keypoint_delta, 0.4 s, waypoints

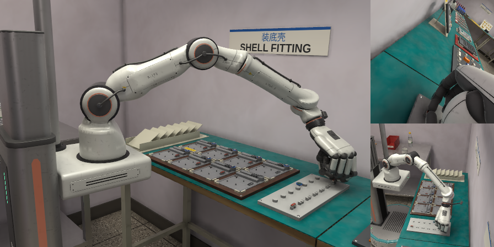R 519 444 1058, -1 100 0, 60 0 -80, 0, tips 25 54 155, 28 75 157, 9 62 98, -14 57 88, -30 57 79. Base. Camera 456, 0 23 97, 100 -2 0

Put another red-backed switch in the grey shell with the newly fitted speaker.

R463467520501500504506500497t503520490i502482489m500500495r500501495l500501496 B499500500
